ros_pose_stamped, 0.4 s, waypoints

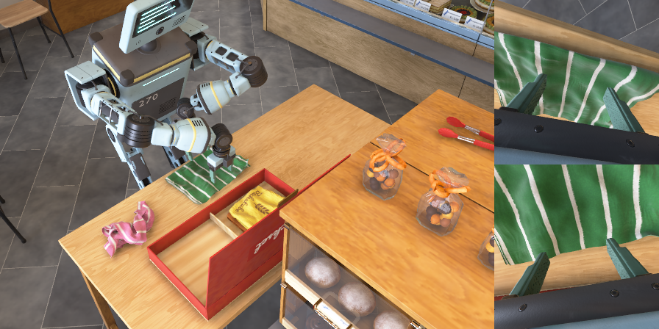R 488 6 63, -6 0 -100, -5 100 0, 82. L 323 20 62, 29 -1 -96, -6 100 -3, 82. Base. Camera 1582 -834 1433, -54 48 -69, 68 73 -2
right_pose: {position: {x: 0.4877, y: 0.0064, z: 0.0628}, orientation: {x: 0.027, y: -0.999, z: 0.001, w: 0.029}}
right_gripper: {position: 0.0824}
left_pose: {position: {x: 0.3232, y: 0.0203, z: 0.0624}, orientation: {x: -0.030, y: 0.989, z: -0.008, w: 0.147}}
left_gripper: {position: 0.0822}
base: {forward: 0.0000, left: 0.0000, turn_left: 0.000}

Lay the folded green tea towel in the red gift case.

right_pose: {position: {x: 0.4878, y: 0.0162, z: 0.0159}, orientation: {x: 0.026, y: -0.999, z: 0.001, w: 0.027}}
left_pose: {position: {x: 0.3258, y: 0.0107, z: 0.0172}, orientation: {x: -0.030, y: 0.989, z: -0.009, w: 0.147}}
